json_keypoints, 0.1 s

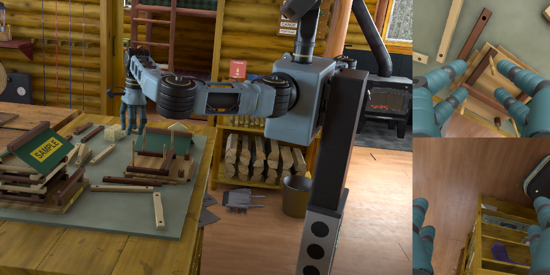R 232 -648 134, 0 0 -100, -59 81 0, 112, tips 19 -66 131, 19 66 131, -19 66 131, -19 -66 131. L 506 262 192, 3 5 -100, 80 -59 -1, 32, tips 19 24 131, 19 -24 131, -19 -24 131, -19 24 131. Base. Camera -209 1324 629, 37 -87 -34, -91 -42 8
{"right": {"points": [231.7, -648.4, 254.3, 270.3, -701.5, 134.1, 193.0, -594.8, 134.4], "thumb": [18.6, -65.9, 131.1], "index": [18.6, 65.7, 131.2], "middle": [-18.6, 65.7, 131.2], "ring": [-18.6, -65.7, 131.2]}, "left": {"points": [502.4, 255.8, 311.9, 526.5, 246.2, 191.9, 484.8, 277.0, 192.3], "thumb": [18.7, 24.3, 131.1], "index": [18.6, -23.7, 131.0], "middle": [-18.6, -23.9, 131.0], "ring": [-18.6, 23.8, 131.0]}, "base": [0.0, 0.0, 0.000]}

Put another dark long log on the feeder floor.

{"right": {"points": [231.6, -648.3, 254.3, 270.1, -701.4, 134.2, 192.9, -594.8, 134.4]}, "left": {"points": [518.2, 279.4, 290.5, 540.7, 265.4, 170.7, 507.1, 304.7, 170.9], "thumb": [18.7, 24.2, 131.1], "index": [18.6, -24.0, 131.1], "middle": [-18.6, -23.4, 131.1], "ring": [-18.6, 24.1, 131.1]}}
